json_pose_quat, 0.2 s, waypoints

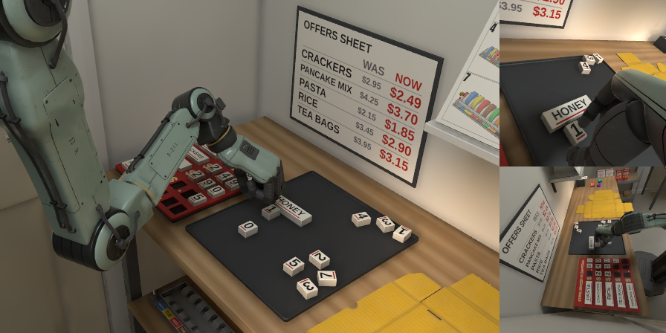R 508 253 56, 13 13 -98, 78 -63 2, 17, tips 19 31 148, 20 82 150, 8 52 89, -14 48 80. Camera 100 -685 775, 32 78 -53, 93 -36 2
{"arm": {"position": [0.508, 0.253, 0.056], "rotation": [0.030, -0.899, -0.429, -0.087], "gripper": 0.017, "thumb": [0.019, 0.031, 0.148], "index": [0.020, 0.082, 0.150], "middle": [0.008, 0.052, 0.089], "ring": [-0.014, 0.048, 0.080]}}

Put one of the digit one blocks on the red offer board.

{"arm": {"position": [0.517, 0.249, 0.054], "rotation": [0.017, -0.970, -0.207, -0.128], "thumb": [0.020, 0.031, 0.148]}}
